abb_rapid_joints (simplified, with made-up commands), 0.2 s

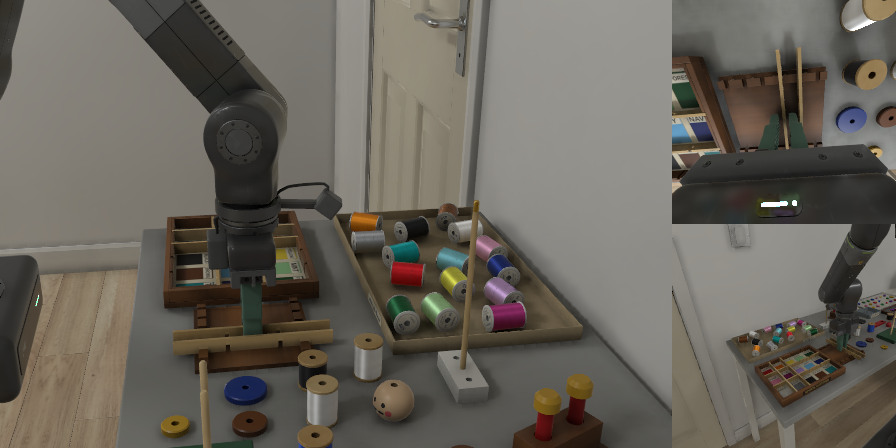R joints 18 37 102 0 41 -15, 440 -189 23, 0 0 -100, -5 -100 0, 14. Torso joints 349. Base. Camera 357 -985 471, 20 90 -38, 98 -22 1
MoveAbsJ [17.5,37.2,101.9,-0.2,40.9,-14.8], v10, fine, tool0;
g_MoveTo 13.9;
Set_torso [348.9];
Set_base [0.0,0.0,0.0];

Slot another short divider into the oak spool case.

MoveAbsJ [17.6,37.3,102.0,-0.1,40.3,-14.9], v20, fine, tool0;
Set_base [0.1,0.0,0.0];
